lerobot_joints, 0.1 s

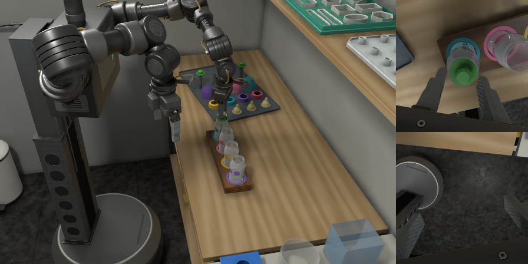R joints 155 48 -135 126 -74 37 -55, 395 -362 1179, 0 1 -100, 53 -85 0, 110. L joints 104 1 -118 79 -65 18 -27, 566 52 954, 0 0 -100, -26 -96 0, 42. Torso joints 761. Base. Camera 532 -1271 1855, -4 79 -61, 100 5 1
{"right_j1.pos": 154.9, "right_j2.pos": 47.6, "right_j3.pos": -135.0, "right_j4.pos": 126.0, "right_j5.pos": -73.8, "right_j6.pos": 36.5, "right_j7.pos": -55.3, "right_grip.pos": 100, "left_j1.pos": 103.5, "left_j2.pos": 1.4, "left_j3.pos": -118.3, "left_j4.pos": 79.5, "left_j5.pos": -64.7, "left_j6.pos": 18.3, "left_j7.pos": -26.6, "left_grip.pos": 38, "t1.pos": 761.3, "forward.pos": 0.0, "left.pos": 0.0, "turn_left.pos": 0.0}

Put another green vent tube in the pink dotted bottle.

{"right_j1.pos": 154.8, "right_j2.pos": 47.5, "right_j3.pos": -134.9, "right_j4.pos": 125.9, "right_j5.pos": -73.7, "right_j6.pos": 36.5, "right_j7.pos": -55.2, "right_grip.pos": 100, "left_j1.pos": 105.5, "left_j2.pos": 4.8, "left_j3.pos": -117.4, "left_j4.pos": 83.7, "left_j5.pos": -65.6, "left_j6.pos": 18.3, "left_j7.pos": -26.3, "left_grip.pos": 38, "t1.pos": 761.2, "forward.pos": -0.2, "left.pos": 0.0, "turn_left.pos": 0.0}
